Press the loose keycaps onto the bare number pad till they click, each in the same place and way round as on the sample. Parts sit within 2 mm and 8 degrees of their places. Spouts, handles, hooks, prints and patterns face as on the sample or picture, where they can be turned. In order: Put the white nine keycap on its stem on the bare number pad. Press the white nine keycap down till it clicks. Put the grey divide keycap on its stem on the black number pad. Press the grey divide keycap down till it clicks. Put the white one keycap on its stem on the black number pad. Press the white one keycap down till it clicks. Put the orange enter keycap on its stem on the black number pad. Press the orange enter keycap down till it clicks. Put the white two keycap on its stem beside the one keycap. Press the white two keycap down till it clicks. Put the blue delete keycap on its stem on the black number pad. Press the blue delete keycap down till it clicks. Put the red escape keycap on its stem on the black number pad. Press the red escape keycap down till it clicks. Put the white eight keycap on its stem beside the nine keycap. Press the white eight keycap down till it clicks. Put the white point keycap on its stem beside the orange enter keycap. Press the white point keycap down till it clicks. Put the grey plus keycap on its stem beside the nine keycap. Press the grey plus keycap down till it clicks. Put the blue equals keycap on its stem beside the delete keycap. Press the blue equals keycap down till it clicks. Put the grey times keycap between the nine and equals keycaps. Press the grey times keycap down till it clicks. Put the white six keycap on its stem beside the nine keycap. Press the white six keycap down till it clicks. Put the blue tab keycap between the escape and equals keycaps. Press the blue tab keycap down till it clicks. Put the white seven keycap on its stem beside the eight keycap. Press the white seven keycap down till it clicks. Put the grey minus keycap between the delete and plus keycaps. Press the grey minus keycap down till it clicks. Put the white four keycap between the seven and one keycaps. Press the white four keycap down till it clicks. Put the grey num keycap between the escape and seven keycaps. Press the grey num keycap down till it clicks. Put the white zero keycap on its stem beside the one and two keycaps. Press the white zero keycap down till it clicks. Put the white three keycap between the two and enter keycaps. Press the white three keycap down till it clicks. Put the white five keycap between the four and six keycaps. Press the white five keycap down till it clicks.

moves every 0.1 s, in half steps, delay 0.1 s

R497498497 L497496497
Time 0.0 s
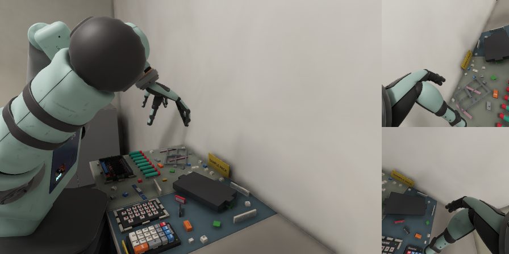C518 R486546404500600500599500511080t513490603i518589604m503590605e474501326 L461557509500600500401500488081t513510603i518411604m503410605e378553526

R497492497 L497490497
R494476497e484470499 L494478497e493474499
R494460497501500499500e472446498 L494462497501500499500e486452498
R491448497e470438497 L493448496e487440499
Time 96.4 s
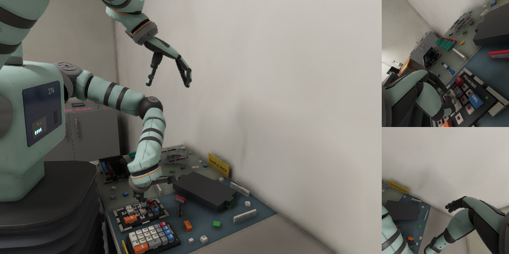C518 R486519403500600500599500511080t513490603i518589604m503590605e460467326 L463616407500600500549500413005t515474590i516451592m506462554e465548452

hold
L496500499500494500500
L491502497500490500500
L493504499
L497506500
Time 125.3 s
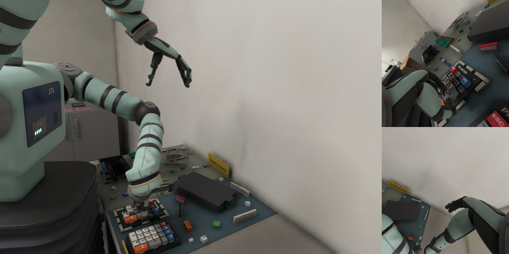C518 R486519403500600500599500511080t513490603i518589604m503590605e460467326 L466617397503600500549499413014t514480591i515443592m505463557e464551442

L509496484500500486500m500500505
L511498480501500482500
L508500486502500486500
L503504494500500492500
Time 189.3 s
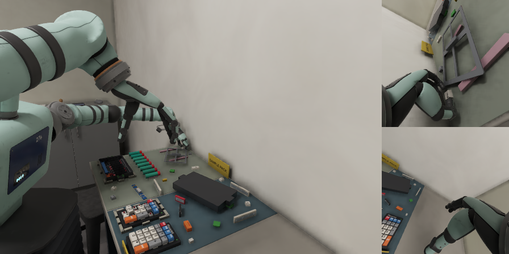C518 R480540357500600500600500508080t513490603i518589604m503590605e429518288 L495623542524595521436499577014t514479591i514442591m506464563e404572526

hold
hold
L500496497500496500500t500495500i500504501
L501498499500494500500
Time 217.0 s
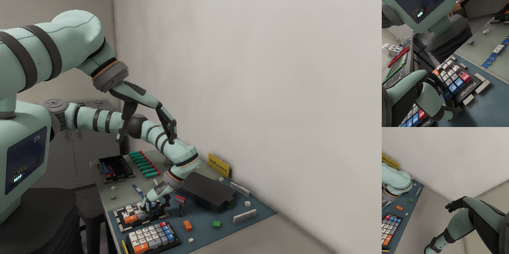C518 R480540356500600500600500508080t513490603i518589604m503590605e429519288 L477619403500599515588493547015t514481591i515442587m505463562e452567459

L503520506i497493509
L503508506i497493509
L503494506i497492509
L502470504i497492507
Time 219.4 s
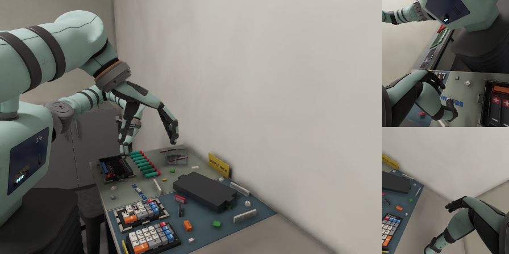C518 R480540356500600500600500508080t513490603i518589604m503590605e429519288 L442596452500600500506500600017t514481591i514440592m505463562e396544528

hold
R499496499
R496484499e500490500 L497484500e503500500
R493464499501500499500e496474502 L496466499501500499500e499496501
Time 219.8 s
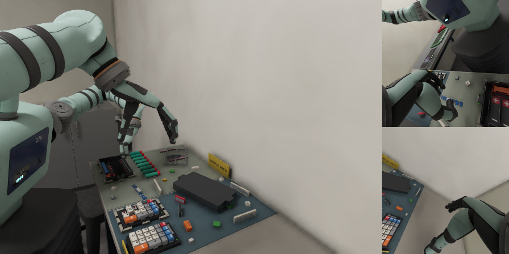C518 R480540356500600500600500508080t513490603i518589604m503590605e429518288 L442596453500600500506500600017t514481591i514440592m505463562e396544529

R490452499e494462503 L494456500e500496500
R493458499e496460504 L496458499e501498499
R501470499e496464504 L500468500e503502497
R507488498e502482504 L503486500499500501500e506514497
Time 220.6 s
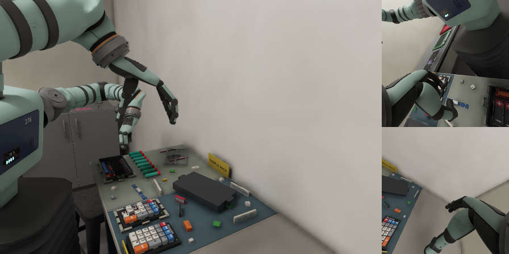C518 R481530356500600500600500508080t513490603i518589604m503590605e427508289 L442586453500600500506500600017t514481591i514440592m505463562e396545528

hold
B500500504
B501499513
B502498525
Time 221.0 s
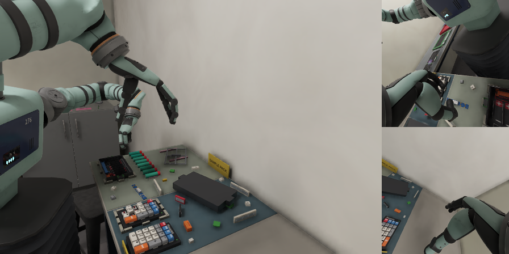C518 R481530357500600500600500509080t513490603i518589604m503590605e429508290 L441586453500600500505500600017t514481591i514440592m505463562e393545529

B504497538
B505497549
B505496558
B506495565
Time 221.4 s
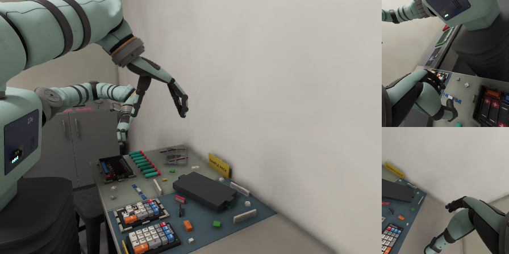C518 R487530373500600500598500522080t513490603i518589604m503590605e446508301 L435586463500600500492500600017t514481591i514440592m505463562e376545532

B507495570
B507495573
B506495573
B506495571
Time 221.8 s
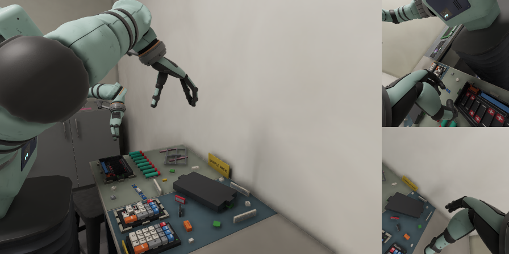C518 R492530400500600500590500543080t513490603i518589604m503590605e468508321 L422586476500600500470500595017t514481591i514440592m505463562e348545531

B506496567
B506496561
B505496552
B504497542
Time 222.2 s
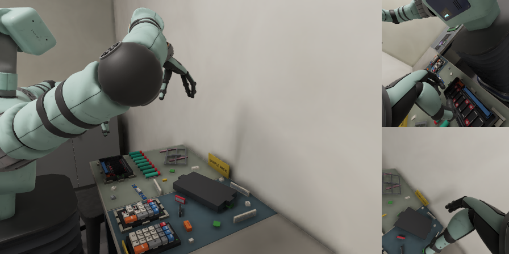C518 R491530425500600500580500560080t513490603i518589604m503590605e483508342 L407586486500600500452500588017t514481591i514440592m505463562e326545525

B503498530
B502499518
hold
hold
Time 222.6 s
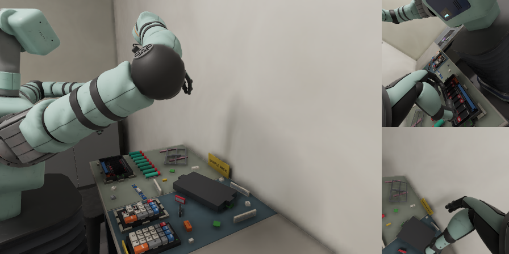C518 R489530435500600500575500566080t513490603i518589604m503590605e487508350 L401586490500600500445500583017t514481591i514440592m505463562e319545523

hold
hold
hold
hold
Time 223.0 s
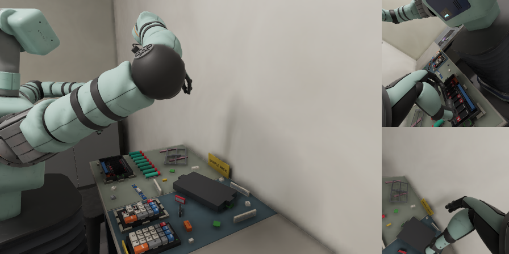C518 R489530435500600500575500566080t513490603i518589604m503590605e487508350 L401586490500600500445500583017t514481591i514440592m505463562e319545523

hold
R496500499500500503500
R489506500500498508500
R477514503500496514500
R468520505501496520500e502502504
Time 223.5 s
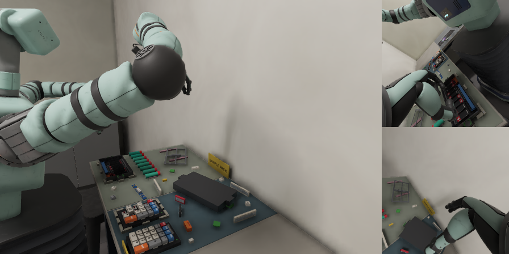C518 R488531436497600500575502567080t513490603i518589604m503590605e487508350 L401586490500600500445500583017t514481591i514440592m505463562e319545523

R458526507499496527500e500498506
R448528509500496535500e503504508
R437530509498496542500e506508508
R427530508497498550500e507510510
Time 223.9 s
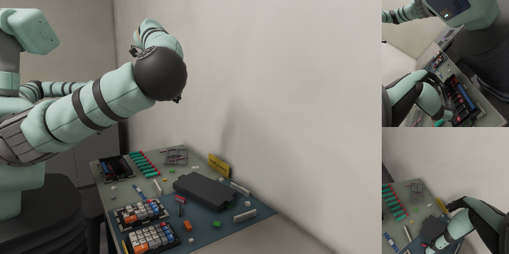C518 R476538438473596499569521569080t513490603i518589604m503590605e488509351 L401586489500600500445500583017t514481591i514440592m505463562e319545523

R417526507497502558500e506508508
R410520505496506565500e509516511
R405508504492510572500e509516511
R405496507488514580500e509516514
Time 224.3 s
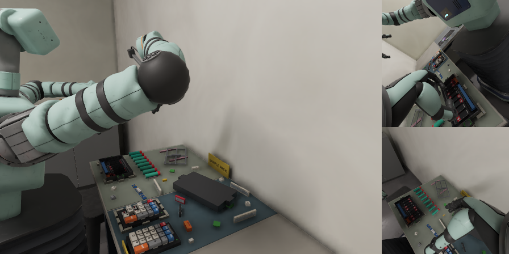C518 R459543440438579497557547567080t513490603i518589604m503590605e489511353 L401586490500600500445500583017t514481591i514440592m505463562e319545523

R408484510484520584500e509516514
R417472512479526590500e509516508
R431460518472534594500e507518513
R450454527462538596500e509520514
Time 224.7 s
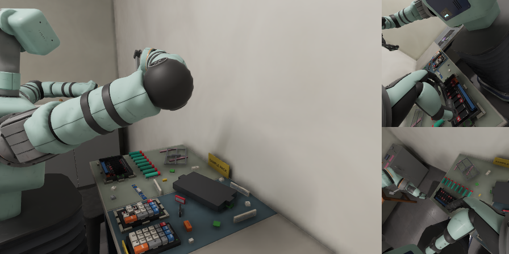C518 R436537443402518506519585550080t513490603i518589604m503590605e491515355 L401586490500600500445500583017t514481591i514440592m505463562e319545523

R470454538455542598500e509520514
R490460548448546599500e510524512
R512472558441548598500e512528511
R532488568435552595500e510528515
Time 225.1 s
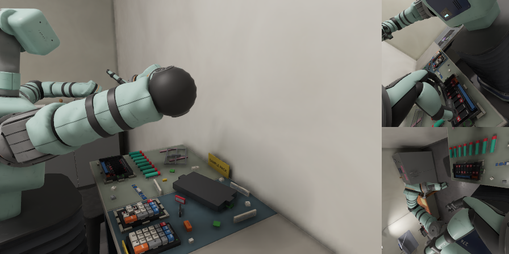C518 R431526454420457543461590519080t513490603i518589604m503590605e493519358 L401586490500600500445500583017t514481591i514440592m505463562e319545523

R548510581433558591500e509530520
R555534585429562584500
R556564578423562579500
R550592558417558573500
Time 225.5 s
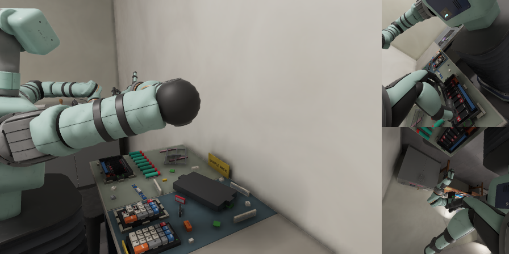C518 R442529471475455585419558507080t513490603i518589604m503590605e494524362 L401586490500600500445500583017t514481591i514440592m505463562e319544523

R535616533411552568500e508546532
R514628505410546561500e507548531
R494628478410538555500e504546528
R476618455412530549500e501540525
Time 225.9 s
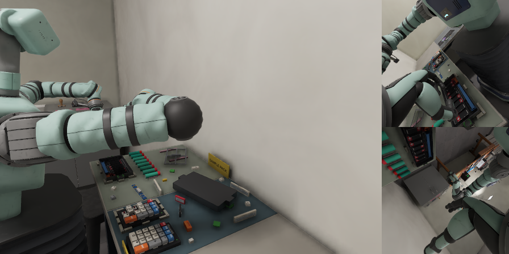C518 R452560480524528593403515520080t513490603i518589604m503590605e496537371 L401586490500600500445500583017t514481591i514440592m505463562e319544523

R461604439415520541500e499538524
R454586429420512535500e498538526
R452568422426508529500e498538520
R455550422433502525500e496534518
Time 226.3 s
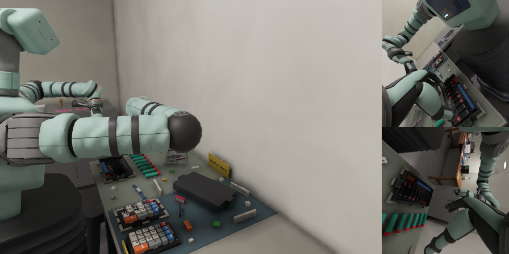C518 R443584465518583554405501530080t513490603i518589604m503590605e496546375 L401586490500600500445500583017t514481591i514440592m505463562e319545523

R460534426443498520500e496530516
R464522433451496514500e497528511
R471512443459494511500e496522513
R477506454469494509500e496518510
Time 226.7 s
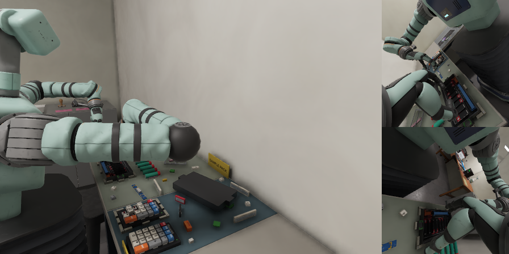C518 R434592448505599515404500528080t513490603i518589604m503590605e496551377 L401586490500600500445500583017t514481591i514440592m505463562e319544523

R483502465478496506500e497516506
R489498479486496503500e497510506
R495498490
R498498496
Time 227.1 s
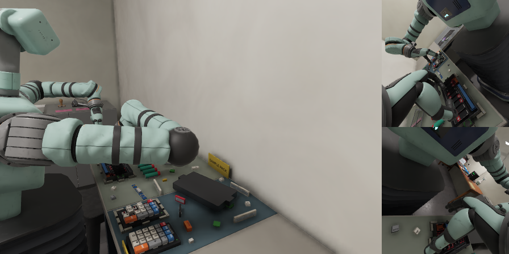C518 R431592441500600500403500525080t513490603i518589604m503590605e495554378 L401586490500600500445500583017t514481591i514440592m505463562e319544523

R500498497500500500500
hold
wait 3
R497496494
R498496493
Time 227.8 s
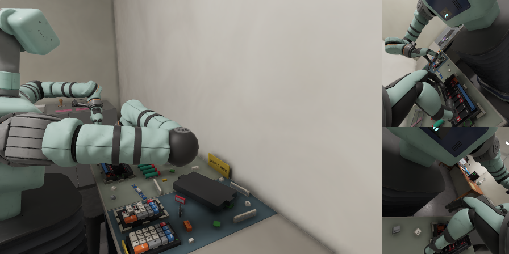C518 R431593441500600500403500525080t513490603i518589604m503590605e495553378 L401586490500600500445500583017t514481591i514440592m505463562e319544523

hold
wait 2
Rm500497500
Ri498500500m500480498
Ri496500500m500457483
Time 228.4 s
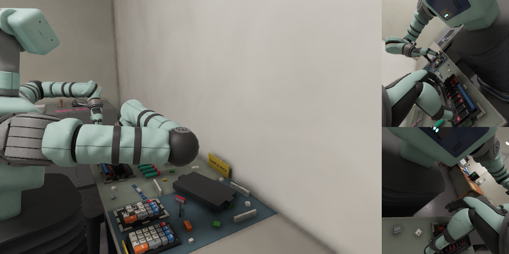C518 R431592441500600500403500525080t513490603i518589604m503588605e495553378 L401586490500600500445500583017t514481591i514440592m505463562e319544523

Ri496500500m501453463
Ri497500500m502470463
Rm501488476
hold
